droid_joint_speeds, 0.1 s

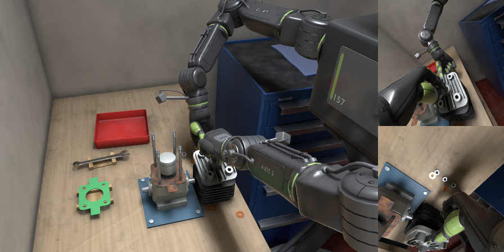R joints 94 80 -123 118 104 -51 125, 338 -249 70, 7 89 -45, -15 -44 -89, 29, tips 14 -6 124, 19 33 77, 6 44 74, -10 40 66, -22 39 59. L joints 92 14 -114 106 76 -12 14, 345 -156 128, -4 -32 -95, -4 95 -32, 0, tips 14 -45 122, 23 -45 123, 5 -46 121, -9 -40 59, -21 -39 53. Torso joints 432. Base. Camera 666 440 706, -31 -76 -57, -93 38 0

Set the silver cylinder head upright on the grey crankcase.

[-0.01, 0.00, 0.03, -0.11, 0.17, -0.11, -0.30, 0.70, 0.000, 0.000, 0.000, 0.000, 0.000, 0.000, 0.000, 0.000, 0.000, 0.000, 0.000, 0.000, 0.000, 0.000, 0.000, -0.01, -0.01, 0.00, -0.01, -0.01, 0.00, 0.00, 1.00, 0.000, 0.000, 0.000, 0.000, 0.000, 0.000, 0.000, 0.000, 0.000, 0.000, 0.000, 0.000, 0.000, 0.000, 0.000, 0.000, 0.000, 0.000, 0.00]
